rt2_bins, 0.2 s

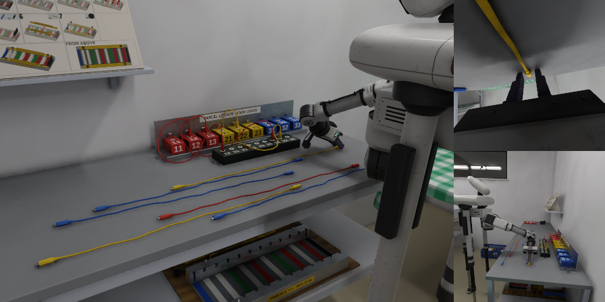R 707 -360 17, -1 -76 -65, 100 -1 0, 24. Base. Camera -209 723 511, 79 -49 -36, -52 -85 0

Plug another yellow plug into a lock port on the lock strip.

0 128 128 128 128 128 128 255 128 128 128
